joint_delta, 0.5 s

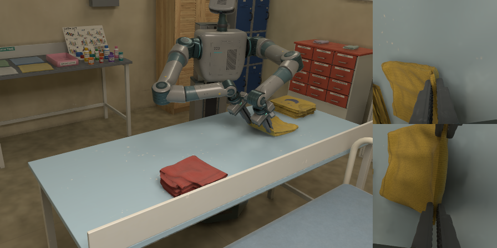R joints 65 33 -79 119 84 -62 61, 458 33 49, -14 60 -79, 27 -75 -61, 7. L joints 92 1 -115 68 -76 105 -94, 590 85 48, -30 54 -79, 27 -75 -61, 8. Torso joints 665. Base. Camera 2082 -823 779, -88 27 -39, 28 96 3

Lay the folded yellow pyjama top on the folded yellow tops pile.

R583445505530503420613498 L581571505616549453519498 B500500500
